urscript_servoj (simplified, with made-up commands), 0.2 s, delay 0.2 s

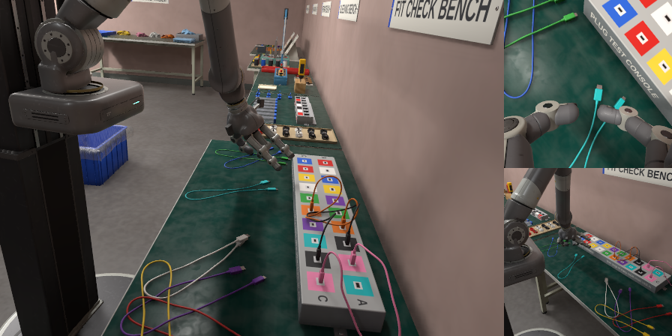R joints -11 37 24 132 31 -13 33, 458 299 848, 28 32 -91, 85 -52 8, 22, tips 0 -23 158, 30 125 157, 0 22 160, -30 124 157. Torso joints 786. Base. Camera 689 -799 1280, -20 90 -39, 97 24 6
servoj([-0.1854, 0.6458, 0.4220, 2.3003, 0.5401, -0.2301, 0.5768])
rq_move(218)
set_thumb([0.000, -0.023, 0.158])
set_index([0.030, 0.125, 0.157])
set_middle([0.000, 0.022, 0.160])
set_ring([-0.030, 0.124, 0.157])
set_torso([0.786])
set_base([0.000, 0.000, 0.0000])

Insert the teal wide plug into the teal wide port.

servoj([0.0532, 0.8781, 0.5860, 2.4288, 0.3864, -0.8564, 0.8724])
set_thumb([0.000, -0.024, 0.158])
set_index([0.030, 0.125, 0.156])
set_ring([-0.030, 0.125, 0.157])
set_base([0.000, 0.000, 0.0003])
